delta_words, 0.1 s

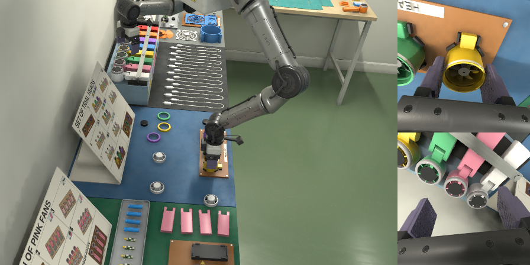R -231 935 1690, -5 100 6, 67 7 -74, 94. L 151 1136 1204, 0 100 0, -2 0 -100, 55. Base. Camera 1182, 6 64 77, 100 -9 0

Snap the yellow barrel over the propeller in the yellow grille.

R up 1 L right 1 down 1 away 1 tipaway 0 open 15 B500500500
